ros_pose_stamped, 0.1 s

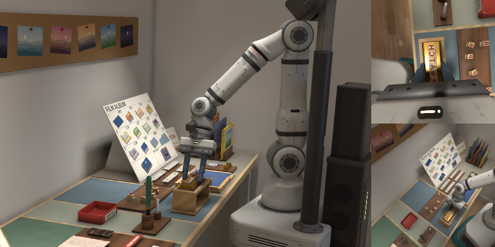R 280 230 93, -8 39 -92, 98 21 1, 39. Camera -505 1648 581, 49 -85 -19, -86 -51 4
pose: {position: {x: 0.2804, y: 0.2300, z: 0.0932}, orientation: {x: -0.614, y: -0.762, z: -0.130, w: 0.157}}
gripper: {position: 0.0388}

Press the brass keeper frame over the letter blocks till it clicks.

pose: {position: {x: 0.2804, y: 0.2302, z: 0.0923}, orientation: {x: -0.615, y: -0.762, z: -0.128, w: 0.155}}
gripper: {position: 0.0498}
